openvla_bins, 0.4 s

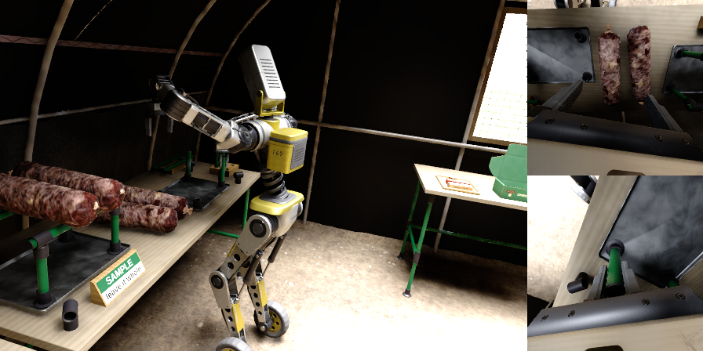R -219 -58 2077, -11 95 30, -88 5 -47, 24. L -428 -182 1578, -11 95 30, -49 21 -85, 110. Base. Camera 732, 11 -95 -30

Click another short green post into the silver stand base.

129 121 126 128 129 126 113 128 128 128 128 128 128 255 128 128 128
